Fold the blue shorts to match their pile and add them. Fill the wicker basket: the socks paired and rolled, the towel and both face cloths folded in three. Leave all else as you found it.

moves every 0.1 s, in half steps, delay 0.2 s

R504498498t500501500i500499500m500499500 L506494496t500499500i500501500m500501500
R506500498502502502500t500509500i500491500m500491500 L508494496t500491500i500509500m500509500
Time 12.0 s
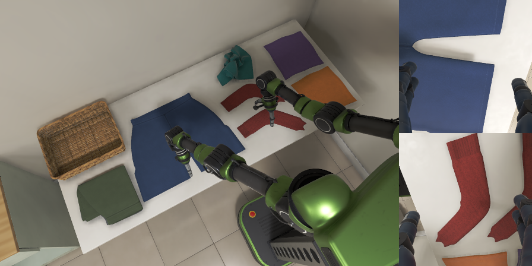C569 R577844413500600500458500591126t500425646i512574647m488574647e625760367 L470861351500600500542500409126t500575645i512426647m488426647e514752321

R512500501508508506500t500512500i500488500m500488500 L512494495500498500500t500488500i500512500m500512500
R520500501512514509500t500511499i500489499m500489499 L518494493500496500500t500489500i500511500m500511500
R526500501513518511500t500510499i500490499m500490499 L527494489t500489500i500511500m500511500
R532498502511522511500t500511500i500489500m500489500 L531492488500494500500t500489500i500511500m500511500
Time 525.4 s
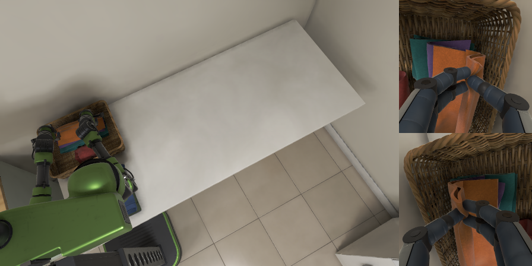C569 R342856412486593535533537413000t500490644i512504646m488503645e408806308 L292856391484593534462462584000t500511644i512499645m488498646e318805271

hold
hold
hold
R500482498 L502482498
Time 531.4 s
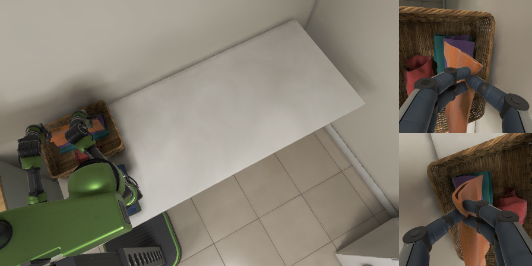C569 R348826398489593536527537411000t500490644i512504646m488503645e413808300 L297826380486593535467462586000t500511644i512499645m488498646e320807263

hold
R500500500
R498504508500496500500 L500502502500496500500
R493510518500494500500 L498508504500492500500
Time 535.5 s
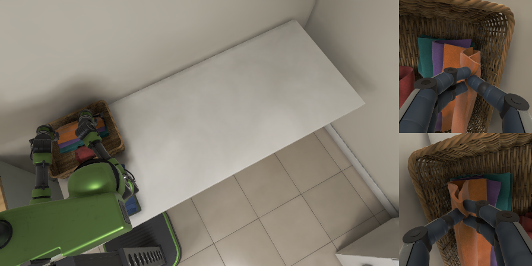C569 R343852410486593535534537414000t500490644i512504646m488503645e409806306 L293851389484593534461463584000t500511644i512499645m488498646e319806269

hold
hold
hold
hold
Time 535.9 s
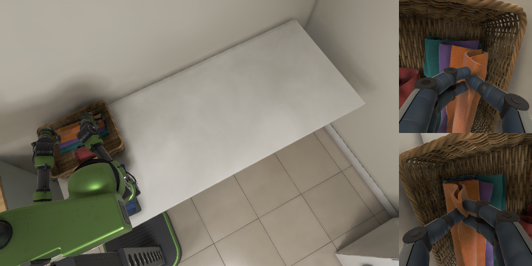C569 R344855408486593535534537414000t500490644i512504646m488503645e410807304 L294853386484593534461463584000t500511644i512499645m488498646e319806266

hold
R505506490 L505510490
R507514484 L507522484
R509520480 L509530480
R507520482 L507532482
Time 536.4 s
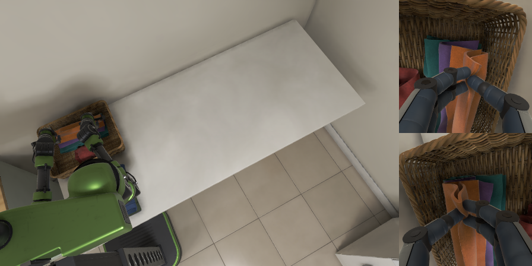C569 R344855407486593535534537414000t500490644i512504646m488503645e411807304 L294854386484593534461463584000t500511644i512499645m488498646e319806266

R507524484 L505534484
R505526490 L505532490
R502528496 L502530494
R500528498 L500530498
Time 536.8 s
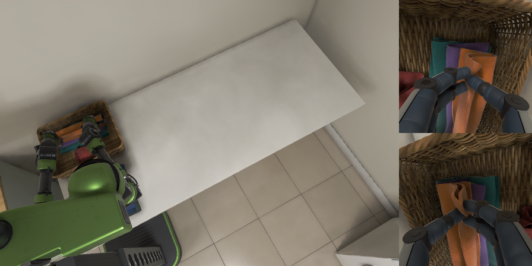C569 R345859404486593535534537414000t500490644i512504646m488503645e412807302 L296860383484593534461463584000t500511644i512499645m488498646e320807264

R500526500 L500526500
R500522500 L500522500
R500514500 L500512500
hold
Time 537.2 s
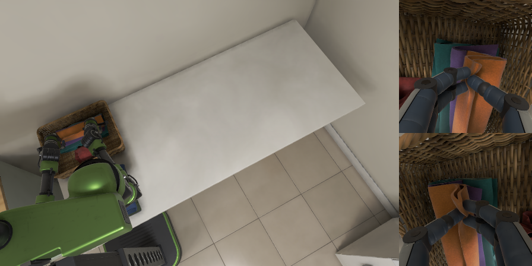C569 R345864404486593535534537414000t500490644i512504646m488503645e412807302 L296865383484593534461463584000t500511644i512499645m488498646e320807264

hold
L500500498
hold
hold
hold
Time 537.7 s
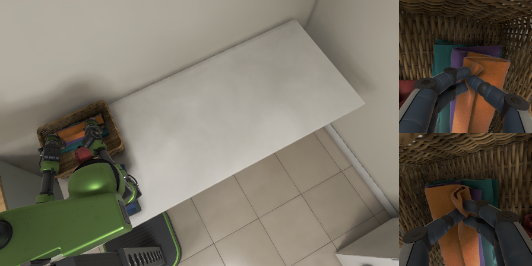C569 R345866404486593535534537414000t500490644i512504646m488503645e412807302 L296867383484593534461463584000t500511644i512499645m488498646e320807264

hold
R502498494 L502498494
R505500490t500521488i500484491m500485491 L505500490t500479488i500514491m500515491
R505500488t500503497i500503498m500505498 L505500488t500497497i500495498m500495498
R505496490t500484501i500522501m500523501 L505498490t500516501i500476501m500477501
R504494492t500478502i500526501m500526502 L504494492t500521502i500474501m500475501
R502492494t500478503i500524501m500525502 L502492494t500522503i500475502m500475501
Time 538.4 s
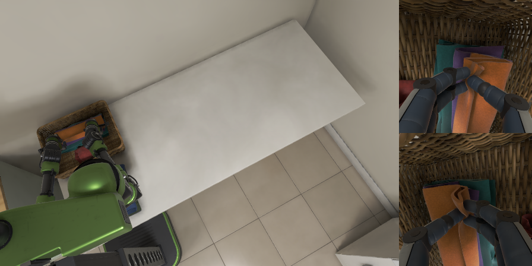C569 R346866403486593535534537414000t500490643i512505646m488504645e412808302 L296867382484593534461463584000t500511643i512497645m488496645e320807263

R502492494t500489501i500511500m500512500 L502490494t500510501i500488501m500487500
R502490496t500497500i500503500m500504500 L502490494t500503500m500495500
R502490496 L502490496
R502488496m500499500 L502490496t500499500
